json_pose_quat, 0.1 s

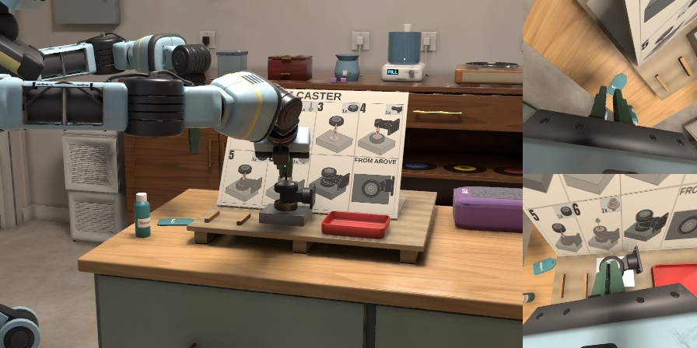R 714 -86 815, 27 59 -76, 91 -41 0, 4. L 560 148 834, 0 -1 -100, 0 -100 1, 13. Base. Camera 248 -1509 1154, 27 94 -23, 96 -28 -1
{"right": {"position": [0.714, -0.086, 0.815], "rotation": [0.187, -0.787, -0.510, -0.291], "gripper": 0.004}, "left": {"position": [0.560, 0.148, 0.834], "rotation": [0.003, 1.000, -0.002, 0.002], "gripper": 0.013}, "base": [0.000, 0.000, 0.000]}

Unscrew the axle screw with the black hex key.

{"right": {"position": [0.714, -0.086, 0.808], "rotation": [0.179, -0.799, -0.498, -0.287], "gripper": 0.000}, "left": {"position": [0.561, 0.148, 0.834], "rotation": [0.003, 1.000, -0.002, 0.001]}}
